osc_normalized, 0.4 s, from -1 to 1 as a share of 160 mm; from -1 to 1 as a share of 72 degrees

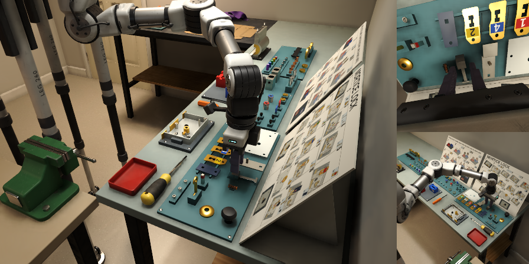R 807 -168 44, -1 0 -100, -3 100 0, 28. Camera 967 -725 529, -36 75 -56, 91 42 -2

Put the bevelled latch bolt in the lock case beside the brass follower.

[0.033, -0.021, -0.027, 0.000, 0.000, 0.000, 0.49]
